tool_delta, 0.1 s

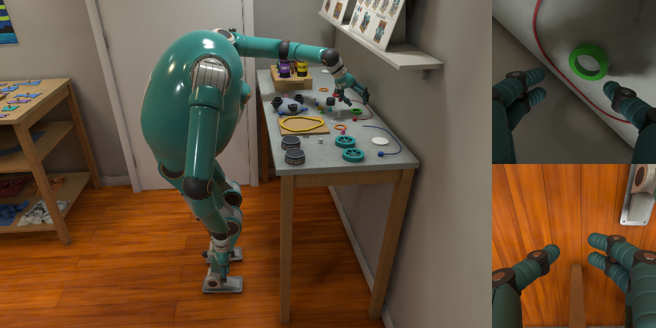R -136 1121 1007, -1 100 -1, -4 1 100, 30, tips 0 -24 145, 12 23 147, -12 23 147. L 454 564 1440, 56 83 2, -61 40 69, 62, tips 0 41 145, 12 -38 147, -12 -38 147. Base. Camera 1435, -2 51 86, 100 4 0

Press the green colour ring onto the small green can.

R500500500500500500499t500500500i500500500m500500500 L499501500500500500501t500499501i500500500m500500500 B500500500
